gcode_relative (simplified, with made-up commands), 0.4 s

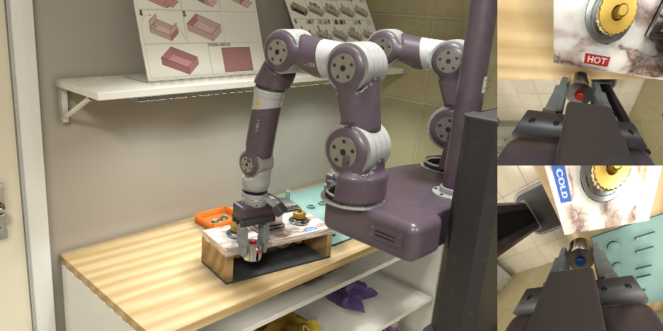R 320 -111 109, 0 1 -100, 99 -17 0, 46. L 319 221 107, 0 0 -100, -20 -98 0, 46. Base. Camera -564 1046 686, 71 -64 -29, -66 -75 4

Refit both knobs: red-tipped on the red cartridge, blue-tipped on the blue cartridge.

T1 G91 G1 X31.0 Y53.1 Z59.1 A0.0 B0.0 C0.0 S36.0
T2 G91 G1 X30.4 Y-18.3 Z50.9 A0.1 B-0.1 C-37.5 S36.1
